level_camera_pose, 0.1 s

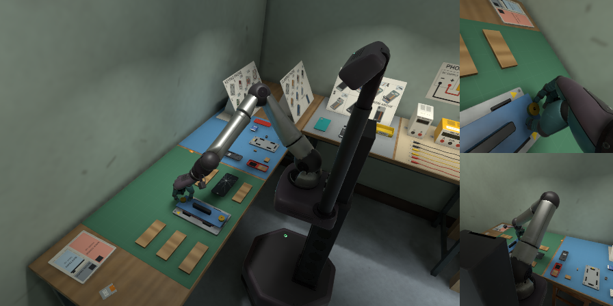R -155 965 889, 0 100 1, -100 0 -5, 20, tips 15 23 124, 15 71 126, 7 43 74, -10 40 66, -21 39 59. Base. Camera 1012, 3 62 79, 100 -5 0
R461741472500600501400500495020t500500500i500500500m500500500r500500500l500500500 B500500500

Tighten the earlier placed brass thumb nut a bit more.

R461741473500600500401500485020t500499500m500500499r500499500
